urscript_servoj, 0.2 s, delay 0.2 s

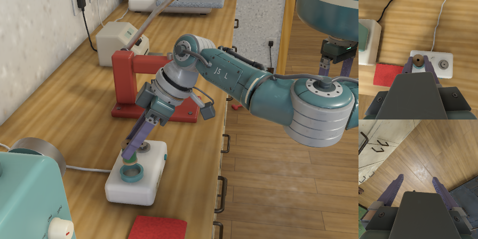R joints 86 0 -79 89 -94 101 -92, 292 45 98, 0 0 -100, 0 -100 0, 80. L joints 81 81 -74 78 61 -75 53, 372 576 126, 32 45 -83, 82 -58 0, 28. Torso joints 558. Camera -171 843 572, 68 -49 -54, -59 -81 -2
servoj([1.5035, -0.0063, -1.3808, 1.5451, -1.6441, 1.7591, -1.6029]) # right
rq_move(0) # right
servoj([1.4061, 1.4182, -1.2977, 1.3539, 1.0621, -1.3052, 0.9234]) # left
rq_move(166) # left
set_torso([0.558])

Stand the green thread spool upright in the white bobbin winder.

servoj([1.3420, 1.4270, -1.3248, 1.3633, 1.0613, -1.2260, 0.9672]) # left
rq_move(190) # left
